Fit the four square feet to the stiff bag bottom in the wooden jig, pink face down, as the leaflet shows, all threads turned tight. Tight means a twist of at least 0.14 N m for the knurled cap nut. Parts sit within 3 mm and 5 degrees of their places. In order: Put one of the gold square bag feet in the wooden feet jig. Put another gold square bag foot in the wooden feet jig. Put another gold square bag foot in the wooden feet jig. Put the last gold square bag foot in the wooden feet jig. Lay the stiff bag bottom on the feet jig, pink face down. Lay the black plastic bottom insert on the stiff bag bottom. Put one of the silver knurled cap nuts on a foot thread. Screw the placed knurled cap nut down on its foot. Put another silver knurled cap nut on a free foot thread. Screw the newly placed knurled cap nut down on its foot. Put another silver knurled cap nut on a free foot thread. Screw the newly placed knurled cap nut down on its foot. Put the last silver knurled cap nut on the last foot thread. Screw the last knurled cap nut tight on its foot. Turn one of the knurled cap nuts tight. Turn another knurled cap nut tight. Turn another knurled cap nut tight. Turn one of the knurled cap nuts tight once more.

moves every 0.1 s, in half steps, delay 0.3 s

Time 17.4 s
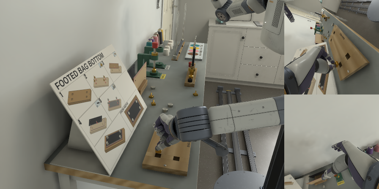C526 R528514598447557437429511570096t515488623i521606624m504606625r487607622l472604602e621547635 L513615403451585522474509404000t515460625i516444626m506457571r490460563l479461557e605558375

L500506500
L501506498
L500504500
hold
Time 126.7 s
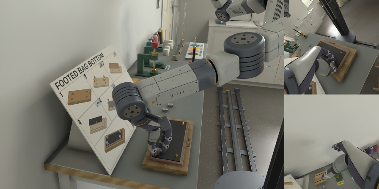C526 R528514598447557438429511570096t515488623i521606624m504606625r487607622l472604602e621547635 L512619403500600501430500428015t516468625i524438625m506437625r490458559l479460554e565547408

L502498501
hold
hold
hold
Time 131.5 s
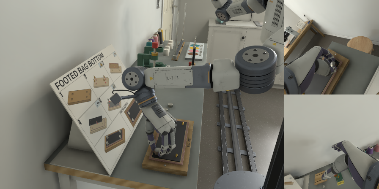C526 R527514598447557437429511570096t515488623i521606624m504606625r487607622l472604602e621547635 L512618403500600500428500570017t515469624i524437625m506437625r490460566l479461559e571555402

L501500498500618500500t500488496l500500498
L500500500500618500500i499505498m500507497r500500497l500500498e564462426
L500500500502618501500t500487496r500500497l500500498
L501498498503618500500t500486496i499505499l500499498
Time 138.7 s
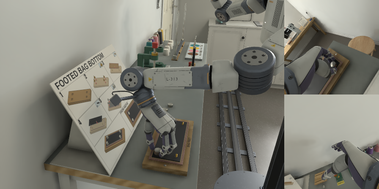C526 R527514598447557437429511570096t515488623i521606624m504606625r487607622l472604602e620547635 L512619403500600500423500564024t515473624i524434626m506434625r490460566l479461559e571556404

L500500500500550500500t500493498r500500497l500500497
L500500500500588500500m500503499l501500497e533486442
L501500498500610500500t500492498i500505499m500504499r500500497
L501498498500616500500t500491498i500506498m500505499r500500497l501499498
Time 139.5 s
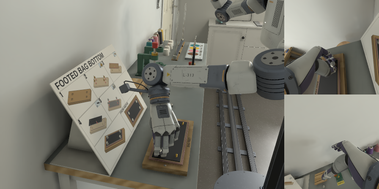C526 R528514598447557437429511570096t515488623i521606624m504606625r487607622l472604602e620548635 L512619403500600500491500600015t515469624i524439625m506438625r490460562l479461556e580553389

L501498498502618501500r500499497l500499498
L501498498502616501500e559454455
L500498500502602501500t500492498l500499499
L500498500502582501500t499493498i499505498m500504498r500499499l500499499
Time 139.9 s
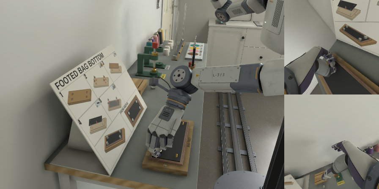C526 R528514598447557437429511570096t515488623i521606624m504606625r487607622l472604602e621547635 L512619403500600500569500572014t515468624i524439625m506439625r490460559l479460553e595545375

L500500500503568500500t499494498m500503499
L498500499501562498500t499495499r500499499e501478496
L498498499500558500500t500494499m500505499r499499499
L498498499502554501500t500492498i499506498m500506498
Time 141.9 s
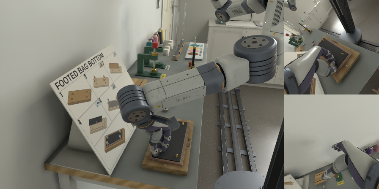C526 R527514598447557438429511570096t515488623i521606624m504606625r487607622l472604602e621547635 L512619403500600502436501423015t517469624i524439625m506438625r490458559l479460554e567547404

L500498500497500500500t498492498m500502499
Lt498490498i499504499m500504499
Lt499494498i500503499m500502499
L500500500t500499500i500501500m500501500
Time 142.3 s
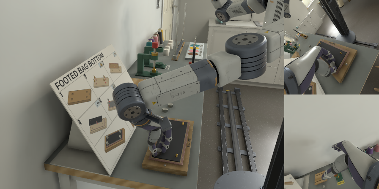C526 R528514598447557438429511570096t515488623i521606624m504606625r487607622l472604602e621547635 L512619403500600501430501428015t515469624i524440625m506438625r490457557l478459552e565547407

Lt500502500i500498500m500498500
Lt500504500i500496500m500496500
Lt500507500i500491500m500491500r500501502l500500501
Lt500507500r500500503l500500503
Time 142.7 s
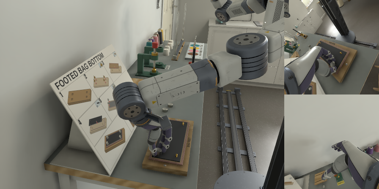C526 R528514598447557437429511570096t515488623i521606624m504606625r487607622l472604602e621547635 L512619403500600500430500428016t515470624i524439625m506438625r490457557l478459552e566547406

Lt500504500m500495500r500502506
Lm500499500r500500504l501502505
L500494500l500501503
L500480500r500500502
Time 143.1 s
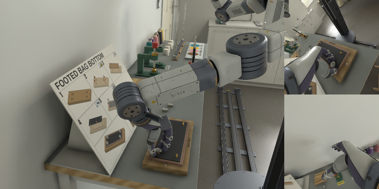C526 R527514598447557437429511570096t515488623i521606624m504606625r487607622l472604602e621547635 L512619403500600500430500428030t515476625i524432625m506431625r490458559l478459553e566547406

L501470511500492500500l500500502
L504468531500478500500e532484441
L509476553500458500500r500500502e549488426
L515486578500434500500r500501501
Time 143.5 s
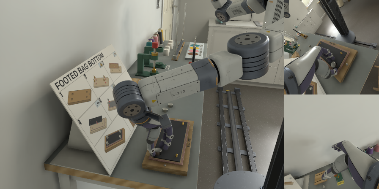C526 R527514598447557437429511570096t515488623i521606624m504606625r487607622l472604602e621547635 L512617403500600500430500428033t515477624i524430625m506430625r490458563l478460557e566546404

L516492595500418500500r500501501l501501501
L517496601503412500500r500501501
L516498599503412502500e559494445
L515500594502414501500
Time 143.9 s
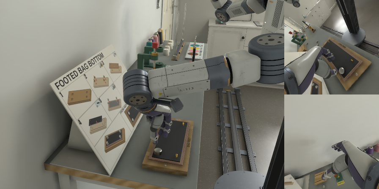C526 R527514598447557437429511570096t515488623i521606624m504606625r487607622l472604602e621547635 L514612413500600499453499412033t515477624i524430625m506430625r490459565l478460559e576544390

L516500589502420501500
L513502580502430501500
L509500569502438501500
L509500563502442501500
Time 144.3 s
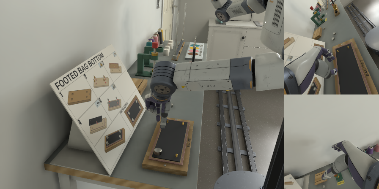C526 R528514598447557437429511570096t515488623i521606624m504606625r487607622l472604602e621547635 L517611433500600499513499401033t515477624i524430625m506430625r490460566l479461560e588543378

L510500564502444501500e495510506
L512500566502444501500e495538516
L512502568500442500500e495566529
L510504577500432500500e492598552
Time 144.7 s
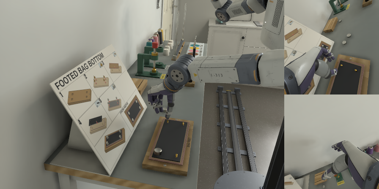C526 R528514598447557437429511570096t515488623i521606624m504606625r487607622l472604602e621547635 L519611448500600499556499417033t515477624i524430625m506430625r490460566l479461560e591541376

L511506588500420500500e479608578
L511516586500424503500
L509528576500438503500
L507534552499460502500
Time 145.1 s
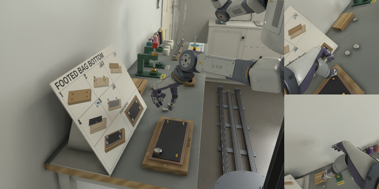C526 R528514598447557438429511570096t515488623i521606624m504606625r487607622l472604602e621547635 L522612463501600499585499447033t515477624i524430625m506430625r490460566l479461560e589554383

L504530527498480499500
L503520510500492500500
hold
hold
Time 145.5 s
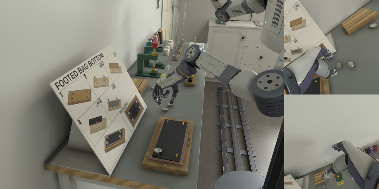C526 R527514599447557437429511570096t515488623i521606624m504606625r487607622l472604602e621547635 L524617478500600500599500489033t515477624i524430625m506430625r490460566l479461560e584570399

L499500502
hold
hold
hold
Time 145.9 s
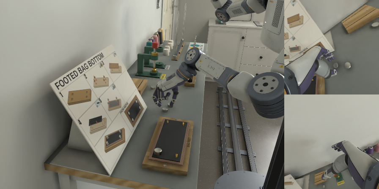C526 R528514598447557438429511570096t515488623i521606624m504606625r487607622l472604602e621547635 L524619480500600500600500493033t515477624i524430625m506430625r490460566l479461560e584572401

L501512498
L501524498
L500530500
L500526500
L500516500
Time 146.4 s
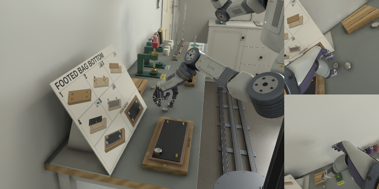C526 R528514598447557437429511570096t515488623i521606624m504606625r487607622l472604602e621547635 L524620480500600500600500493033t515477624i524430625m506430625r490460566l479461560e584572402

L500506500
hold
hold
hold
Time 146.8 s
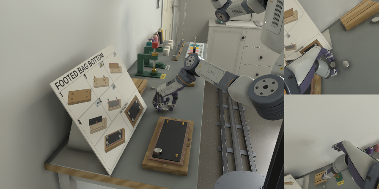C526 R527514598447557437429511570096t515488623i521606624m504606625r487607622l472604602e621547635 L524625480500600500600500493033t515477624i524430625m506430625r490460566l479461560e586574402

Lt500488500i500512500m500512500
hold
Lt500488500i500509500m500511500
Lt500497499i499501499m500501499r500500499l500500499
Lt500493497i499501499m500501498r500500497l500500497
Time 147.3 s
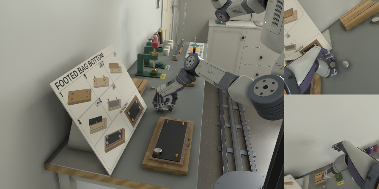C526 R528514598447557437429511570096t515488623i521606624m504606625r487607622l472604602e621547635 L524625480500600500600500492022t515472625i524435626m506435626r490460566l479461560e586574402

Ll501500497
Lt500490498i499506499m500506498r500500497
Lt500492499m499507498r500500497l501499497
Lt500495499i500505499
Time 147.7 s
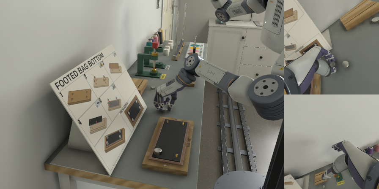C526 R528514598447557437429511570096t515488623i521606624m504606625r487607622l472604602e621547635 L524625480500600500600500493016t515469624i524438625m507437625r490460564l479461558e586574402

Lt500493498i500503499m500505498r500499497
Lm500504499l500499499
L500496500
L501482496498498499500
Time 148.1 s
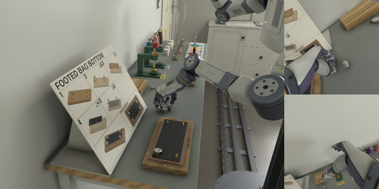C526 R528514598447557437429511570096t515488623i521606624m504606625r487607622l472604602e621547635 L524625480500600500600500493015t515469625i524440626m506439625r490460561l479460555e586574402

L500464487498494499500
L501448463500480500500e498480480
L503442436500462500500e504478470
L504456406500438500500e515488468
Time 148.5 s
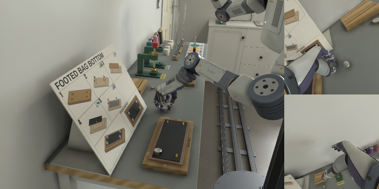C526 R527514598447557437429511570096t515488623i521606624m504606625r487607622l472604602e621547635 L524623479500600500600500494015t515469625i524440625m506438626r490459560l479459554e585574402

L504476386500420500500t501492498m500505498e523498475
L506492377500410500500t501491498i499503499m500506498r500499499l500500499e525504479
L506498377498408499500i499504499e522506485
L506502377498408499500r499499498e519506489
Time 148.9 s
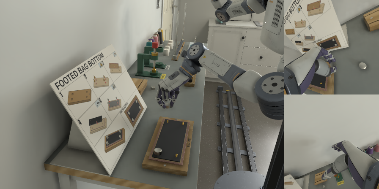C526 R528514598447557437429511570096t515488623i521606624m504606625r487607622l472604602e621547635 L525613467500600500598500519015t515469625i524440625m506438626r490459560l479459554e587570397

L506502377498408499500e517506491
L508502378498408499500l500499499e510498487
L506502377498408499500e489454468
L507502370498402499500e476414453
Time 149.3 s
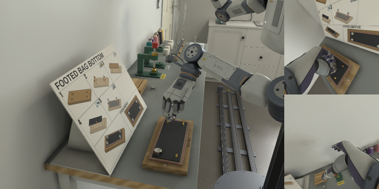C526 R528514598447557437429511570096t515488623i521606624m504606625r487607622l472604602e621547635 L526612438500600500560500580015t515469625i524440626m506438626r490458558l479459553e592571393

L505500366498400499500e479412455
L505504394500422500500e493448474
L504506431500450500500e500480487
L503508464500474500500e501496496
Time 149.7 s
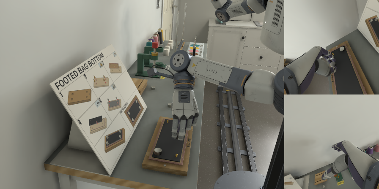C526 R527514598447557437429511570096t515488623i521606624m504606625r487607622l472604602e621547635 L528612412500600500496500600015t515469625i524440626m506438626r490458558l478458552e591562386

L501510486
L501508496500498500500
hold
hold
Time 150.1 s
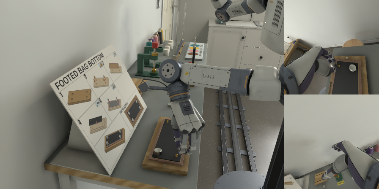C526 R528514598447557437429511570096t515488623i521606624m504606625r487607622l472604602e621547635 L529614399500600501463499593015t515469625i524440626m506438626r490458558l478458552e590555382

L498500499
hold
hold
hold
L493500505500498500500
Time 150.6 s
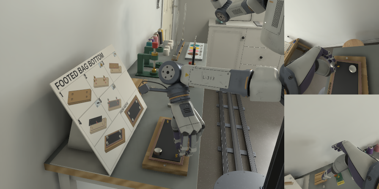C526 R528514598447557437429511570096t515488623i521606624m504606625r487607622l472604602e621547635 L529615398500600501463500593015t515469625i524440626m506438626r490458558l478458552e590556382

L487502507
L484502508
L486504504497500500500
L490504503
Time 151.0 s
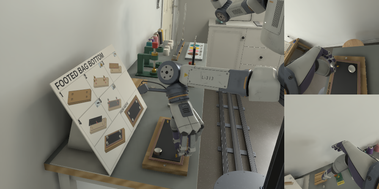C526 R528514598447557438429511570096t515488623i521606624m504606625r487607622l472604602e621547635 L528615399500600501463499593015t515469625i524440626m506438626r490458558l478458552e590556383

L497506500
L500508500
L500510500
L500510500
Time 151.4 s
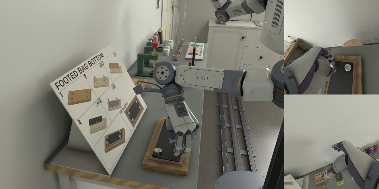C526 R527514598447557437429511570096t515488623i521606624m504606625r487607622l472604602e621547635 L525616400500600499463501593015t515469625i524440626m506438626r490458558l478458552e587557385

L500508500
L500506500
hold
hold
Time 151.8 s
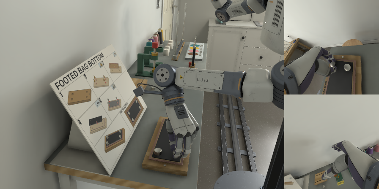C526 R528514598447557437429511570096t515488623i521606624m504606625r487607622l472604602e621547635 L525618400500600499463501593014t515469625i524440626m506438626r490458558l478458552e588557386

L499500502500512500500t500489497m500507497
L499502502500528500500t500488497m500508497r500499499l500500499
L500502500500564500500
L500502500500598500500
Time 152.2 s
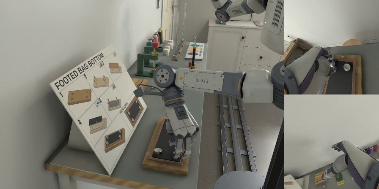C526 R528514598447557437429511570096t515488623i521606624m504606625r487607622l472604602e621547635 L525618400500600499463501593014t515469625i524440626m506438626r490458558l478458552e588558386

L502500501500616500500r500500499e564452436
L502500501500620500500
L502502501501620498500
L503502500501618498500
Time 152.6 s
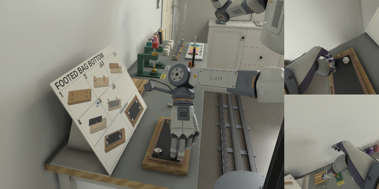C526 R528514599447557437429511570096t515488623i521606624m504606625r487607622l472604602e621547635 L525618400500600499515501599014t515468625i524441625m506438626r490457557l478458551e593554379

L503500500502616501500
L501500498502612501500
L501500498502592501500e533454481
L501500498503568500500
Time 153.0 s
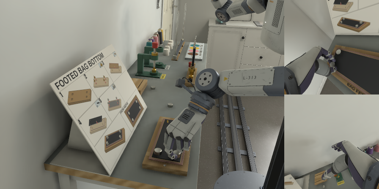C526 R528514598447557437429511570096t515488623i521606624m504606625r487607622l472604602e621547635 L526618400501600499579500562014t516469625i524441625m506439626r490457556l478458551e608543368

L500502497503556500500e504476495
L501502498500552500500t498489497
L500500497500552500500
L500502497500550500500
